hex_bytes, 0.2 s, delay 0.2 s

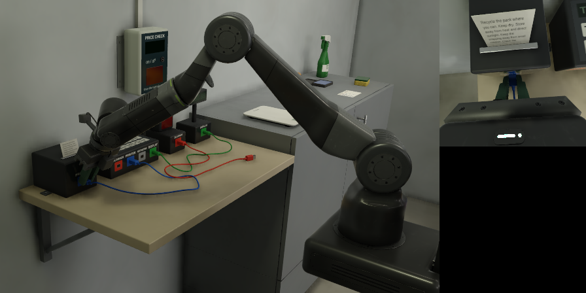R -330 571 1309, -40 88 26, 55 0 84, 16. Camera 616, 2 33 94, 100 -5 0

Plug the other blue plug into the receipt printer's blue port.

803809804800800801BF7
